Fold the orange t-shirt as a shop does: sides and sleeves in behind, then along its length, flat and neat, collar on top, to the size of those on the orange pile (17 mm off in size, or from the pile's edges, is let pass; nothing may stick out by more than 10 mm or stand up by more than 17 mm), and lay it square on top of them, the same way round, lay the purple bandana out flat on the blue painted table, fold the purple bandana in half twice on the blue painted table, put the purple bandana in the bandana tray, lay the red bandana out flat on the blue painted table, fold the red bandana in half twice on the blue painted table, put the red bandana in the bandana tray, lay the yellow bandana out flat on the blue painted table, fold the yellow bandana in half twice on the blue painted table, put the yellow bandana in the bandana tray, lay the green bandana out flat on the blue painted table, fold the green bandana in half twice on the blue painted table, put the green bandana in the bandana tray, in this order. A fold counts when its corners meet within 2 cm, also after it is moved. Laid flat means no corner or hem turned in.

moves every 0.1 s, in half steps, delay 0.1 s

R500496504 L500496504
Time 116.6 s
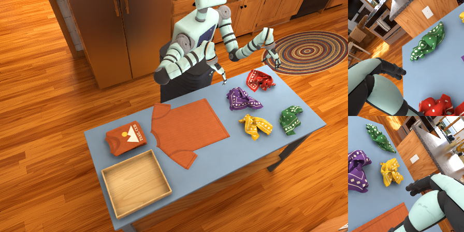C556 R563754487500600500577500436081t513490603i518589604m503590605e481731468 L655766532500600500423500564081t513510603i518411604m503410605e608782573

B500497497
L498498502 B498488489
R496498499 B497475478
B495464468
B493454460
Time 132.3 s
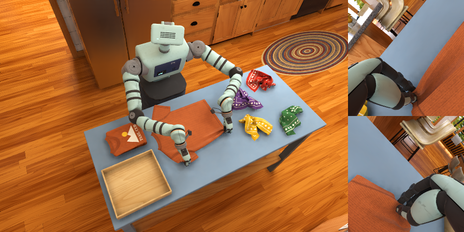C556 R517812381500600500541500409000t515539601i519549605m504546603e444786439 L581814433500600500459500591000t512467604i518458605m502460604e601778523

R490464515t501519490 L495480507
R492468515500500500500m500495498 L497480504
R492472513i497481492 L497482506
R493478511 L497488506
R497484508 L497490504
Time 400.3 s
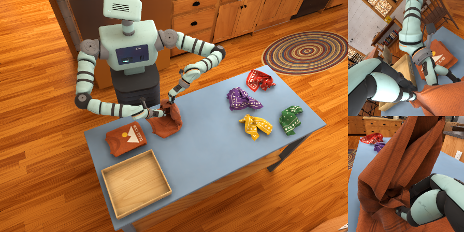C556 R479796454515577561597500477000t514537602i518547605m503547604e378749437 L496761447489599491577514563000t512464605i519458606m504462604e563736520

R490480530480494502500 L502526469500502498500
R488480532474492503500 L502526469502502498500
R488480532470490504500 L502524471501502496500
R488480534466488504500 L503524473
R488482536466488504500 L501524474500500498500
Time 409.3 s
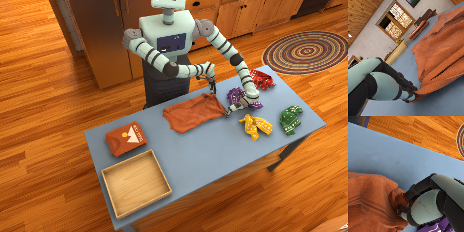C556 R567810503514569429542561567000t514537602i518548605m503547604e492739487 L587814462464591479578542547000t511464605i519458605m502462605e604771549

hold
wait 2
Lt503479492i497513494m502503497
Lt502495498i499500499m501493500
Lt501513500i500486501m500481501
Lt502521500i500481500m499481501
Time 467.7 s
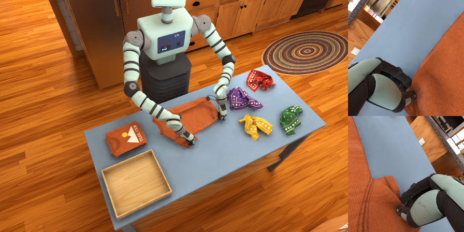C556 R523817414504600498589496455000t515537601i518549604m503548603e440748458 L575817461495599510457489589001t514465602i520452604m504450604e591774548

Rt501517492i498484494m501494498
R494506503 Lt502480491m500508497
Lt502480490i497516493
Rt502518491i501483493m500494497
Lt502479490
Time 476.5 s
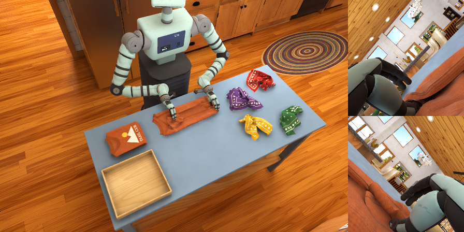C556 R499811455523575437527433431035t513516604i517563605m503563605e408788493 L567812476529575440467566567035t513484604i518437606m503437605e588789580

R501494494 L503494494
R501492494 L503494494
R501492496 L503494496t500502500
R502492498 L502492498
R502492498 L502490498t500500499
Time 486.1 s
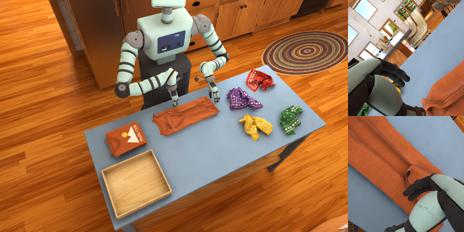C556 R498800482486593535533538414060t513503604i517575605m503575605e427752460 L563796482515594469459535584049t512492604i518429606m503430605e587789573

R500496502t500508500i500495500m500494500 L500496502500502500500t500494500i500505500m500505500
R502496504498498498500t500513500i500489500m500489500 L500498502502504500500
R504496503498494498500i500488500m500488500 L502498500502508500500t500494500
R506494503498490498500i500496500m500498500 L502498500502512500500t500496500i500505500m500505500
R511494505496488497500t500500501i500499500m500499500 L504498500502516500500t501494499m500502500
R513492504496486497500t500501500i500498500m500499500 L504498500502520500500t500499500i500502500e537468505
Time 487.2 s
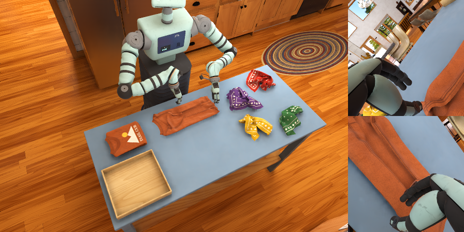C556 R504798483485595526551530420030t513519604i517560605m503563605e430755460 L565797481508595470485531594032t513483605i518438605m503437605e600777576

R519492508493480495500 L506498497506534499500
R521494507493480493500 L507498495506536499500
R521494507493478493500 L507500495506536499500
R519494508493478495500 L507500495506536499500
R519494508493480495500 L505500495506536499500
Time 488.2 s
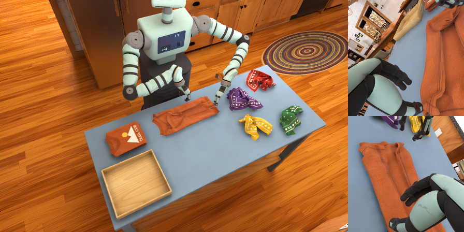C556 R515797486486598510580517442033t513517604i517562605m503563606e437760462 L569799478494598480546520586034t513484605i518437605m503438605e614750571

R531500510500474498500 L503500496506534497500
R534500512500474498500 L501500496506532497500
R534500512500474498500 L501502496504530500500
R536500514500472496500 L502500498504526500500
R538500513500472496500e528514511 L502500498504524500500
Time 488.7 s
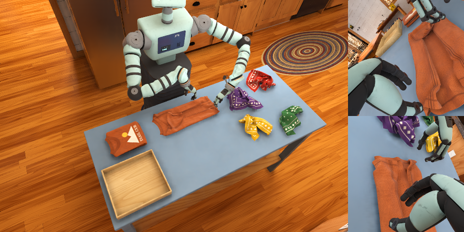C556 R525797488485599506592516465033t513517604i517562605m503563606e443762463 L571800476490599488573515567034t513484605i518437605m503438605e612750564

R538502513500472498500e530512512 L502502498504520498500
R538502513500472498500 L502502498502516498500
R538502513500472498500 L500500498502512500500
R538502515500472498500 L500502500502508500500
R536502516500474498500 L498502500
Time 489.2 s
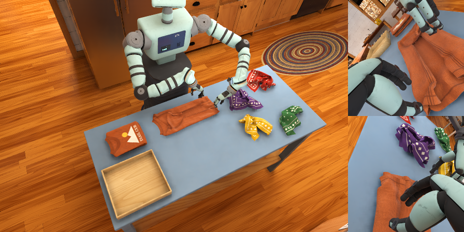C556 R537799492485599502599515492033t513517604i517562605m503563606e452764466 L572801475489599493584513553034t513484605i518437605m503438605e610751559

R536504514500474496500 L498502500500502498500
R534504512500476496500 L498504502
R532504512502478498500 L496506502
R530504512500478498500 L496506500
R530504510500480498500 L498508500
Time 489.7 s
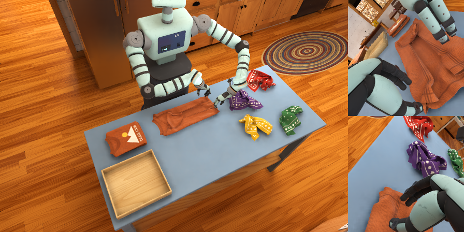C556 R547800495487599499598513516033t513517604i517562605m503563606e461764469 L572803475490599494585512551034t513484605i518437605m503438605e610752559

R525504509500482498500 L498510502
R521504509500484498500 L498510502
R517504510500488498500 L496510500
R515506508500490498500 L496510500
R511506505 L496512502
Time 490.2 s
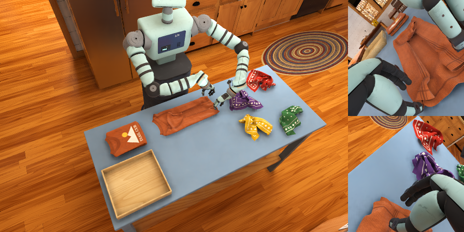C556 R555802497488599496594512532033t513517604i517562605m503563606e468764473 L572807475490599494585512551034t513484605i518437605m503438605e609754559

R506506503500496500500 L498512502
R502508504 L498512500
R500510502 L498512500500500500500
R500514502 L496510500
R500518502 L496510500
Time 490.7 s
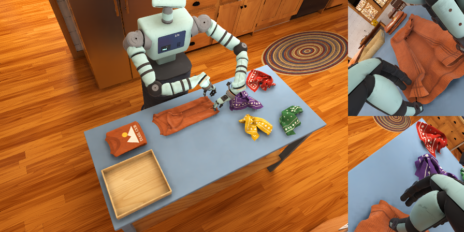C556 R557806498488599496593512535033t513517604i517562605m503563606e470765474 L572811475489599494585512551034t513484605i518437605m503438605e608757558

R500520502 L498510502
R498522502 L498508502
R498520502 L498506500
R498518502 L498506500
R500516502 L496504500
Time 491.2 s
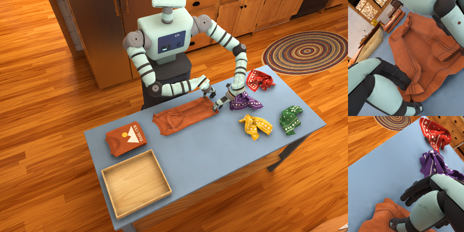C556 R558812499488599496593512535033t513517604i517562605m503563606e470768477 L572814475489599494585512551034t513484605i518437605m503438605e607758558

R498512502 L496502500
R498506500
R498502500
hold
hold
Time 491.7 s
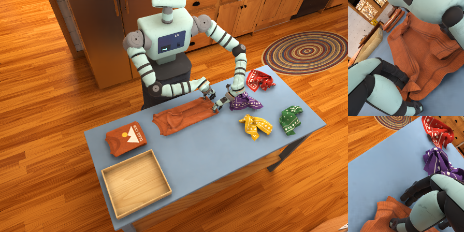C556 R558815499488599496593512535033t513516604i517562605m503563606e471769478 L572815475489599494585512551034t513484605i518437605m503438605e607759558

hold
hold
hold
R496496499
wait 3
R496500502 L496498500
R496502502 L496500500
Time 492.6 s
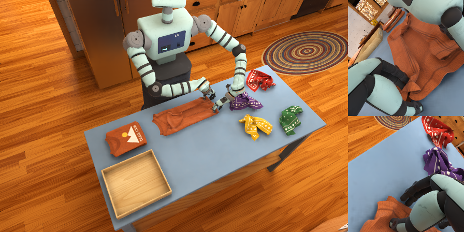C556 R558815498488599496593512535033t513516604i517562605m503563606e470769478 L572815475489599494585512551034t513484605i518437605m503438605e607759558

R496502500 L496502502
R496504500 L496502502
L496504500
Rm500501500
Ri501501501 Lt501500500
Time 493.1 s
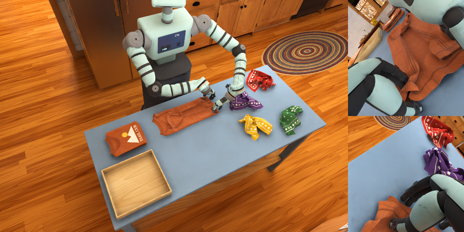C556 R558816499489599496593512535033t513516604i517562605m503562605e470770478 L571816475490599494585512551034t512484604i518438605m503438605e606759558

R498504498t500499501
L498502502
hold
R496504500i500502500 Li501500500
Ri500503500
hold
Rt500500499
hold
Rt500504499i500501500 Lt501499500i499501500
R494504499t500508499i500497500m500498500 L496500500t501493499i499505499m500502500
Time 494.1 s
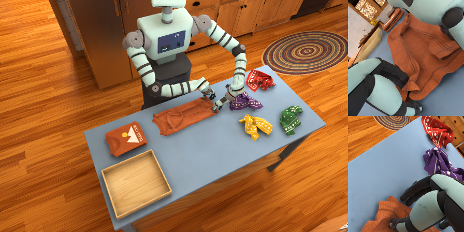C556 R558816499489599496593512535034t513516604i518562605m503563605e470770478 L572816475490599494585512551034t512484604i518438605m503438605e606759558

R492504499t501517497i500491499m500495499 L494500499t501486497i499509498m500504499
R492502499t502524493i500485497m500492498 Lt502477494i499515496m500508498
R492502497t503525491i499482495m501491498 L494498499t502479494i500514497m500508498
R494500499t502518493i499487496m501492498 L494498499t502481493i500514496m500508498
R494500501t501512495i499491497m500494499 L494500499i500511497m500507499
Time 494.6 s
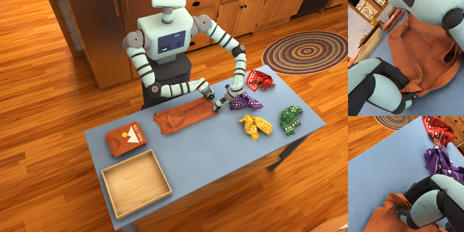C556 R557817498489599496593512535004t514536600i517550603m504555603e469770478 L571816475489599494585512551005t514465600i517450603m503445603e606760557

R494502501t501511496 Lt501488495m500506499
R494502499t502512495i500489497m500496500 L496502500t501487494i499512496m500505499
R494502499 L494504499t501488495m500505499
R492502497t502514494i500486496m500494499 L494502499t502485493i499514495m501506498
R492504497t502516493i500485495m500494498 L494502497t502484493m501506498
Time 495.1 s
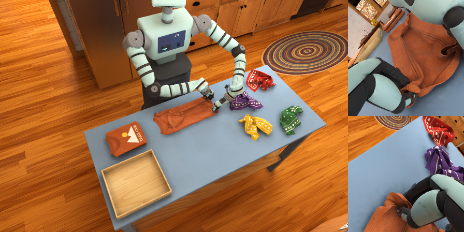C556 R556816498489599496593512535001t514537601i517551604m504551604e468770477 L570816474489599494585513551002t514465601i517451604m503450603e606760557

R492504497i500485494m500494498 L494504497t502483492i500515494m501506498
R490504497t502518492i500484494m500493498 L494504497t502482492
L494504499m500506498
Rt502518491 Li500515494
Ri498483493m501492497 L496502500i500516494
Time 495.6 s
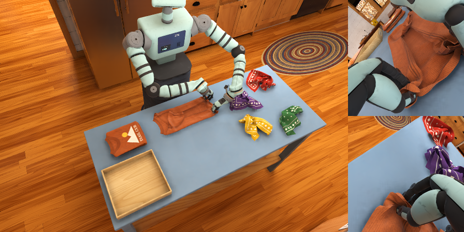C556 R555816498489599496593512535000t514537602i519551605m503550604e467770477 L569816474489599494585513551001t514465601i517451604m504451604e605760556

Rt502519491i498482493 Lt502481491m500507497
hold
Rt502519490 Lt502480491i499517493
Rt502520490i500481492m500492496 L498504502m500507497
hold
Lt503480490
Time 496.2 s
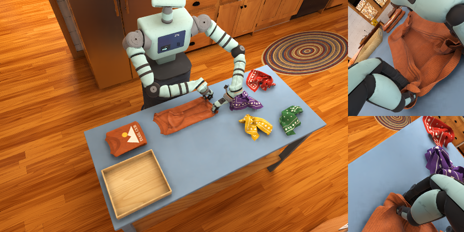C556 R555816498489599496593512535000t514537602i517550605m504550605e467770477 L569816474489599494585513551001t513465602i514451605m503452604e605760556

R496504499 Li503518492m501507497
Lt504479490
hold
hold
Li499519492m501507497
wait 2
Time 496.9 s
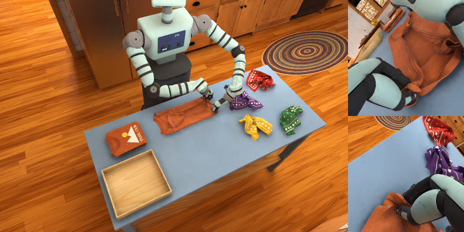C556 R555816498489599496593512535000t514537602i518550605m503550605e467770477 L569816473489599493585513551000t515464602i518451605m503454604e605760556

Lt502478489m500507497
hold
R494502499 L496502500
R492496497500500498500 L494498499502500498500i500520491
R489488495m501491496 L492488497501500496500
R487478496501500496500t502520489 L487478496503500496500
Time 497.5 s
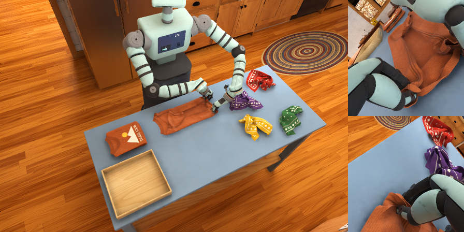C556 R554816497489599496593511535000t514537602i518550605m503550605e466770476 L568815473490599494585511551000t514465603i516451605m503454604e605760556

R485470496501500494500 L483472494503500494500
R483466496501500494500 L481468494503500494500
R481466494503500494500 L479466495503500494500
R481468494503500494500 L481468492505500493500
R481470492503500494500 L481468490505500493500
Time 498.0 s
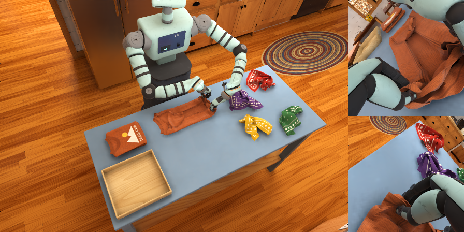C556 R551809496494600498593506535000t514537602i518550605m504549605e461769473 L565809472495600497585506552000t514464603i515451605m503456603e606755552

R481472490503498492500 L481472490505500491500
R479472491503498492500 L477472491505500491500
R475472491503500492500 L472470489507502491500
R472472489505500489500 L472470487507502489500
R472470487504500487500 L472470487506500487500
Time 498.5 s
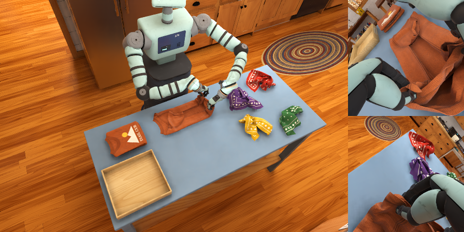C556 R546801493503600501593497536000t514537602i518550605m504549605e453768469 L559801468504600503586495551000t514464603i515451605m503456603e605748545

R472472489505500489500 L472472487506500487500
R474474489505500489500 L474474489507500489500
R477478491503500492500 L477476491507500489500m501505498
R479480493503500492500 L479480493505500491500
R483486494503500494500 L485484494503500494500
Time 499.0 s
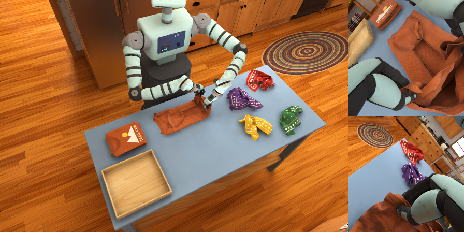C556 R539794490513599504592486535000t514538602i518550605m504549605e443769467 L553794465515598509585482550000t514465603i515451605m504457603e600741536

R489490495501500496500 L490488497503500496500t502477488m500505497
R496492500 L494492499
R498496502
hold
hold
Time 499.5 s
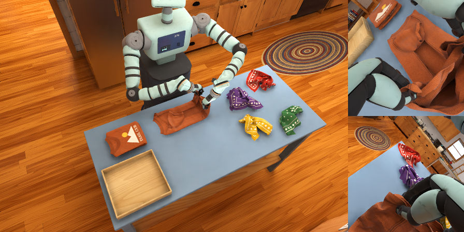C556 R537792489516599505592483535000t514538602i518550605m504549605e439769467 L551792464518598511584479550000t514465603i515451605m504457603e598738533

hold
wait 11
B500498500
B500489500
B500475500
B501462500
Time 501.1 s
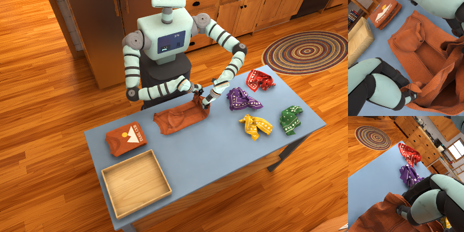C556 R537793488515599505592484535000t514538602i518550605m504549605e438769466 L550793464517598511584480550000t514465603i515451605m504457603e597738532

R485496494502500498500 B501452500
B500445500
L498496500500500498500 B500442500
L503496506 B501443501
B501448501
